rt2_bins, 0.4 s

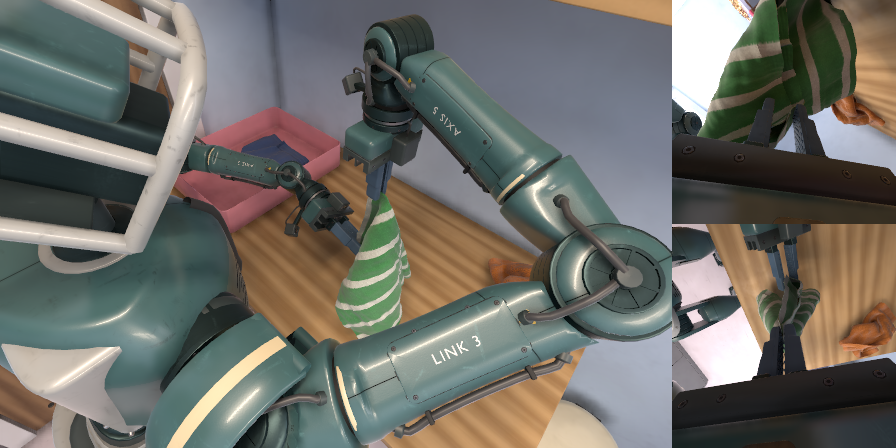R 369 -96 1114, 1 3 -100, 100 -3 1, 4. L 387 -62 932, -4 -97 -25, 83 11 -55, 24. Base. Camera 19 -340 1475, 50 47 -72, 70 -72 2

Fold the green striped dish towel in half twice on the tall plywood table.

0 128 128 128 128 128 128 243 125 127 129 128 128 128 214 128 128 128
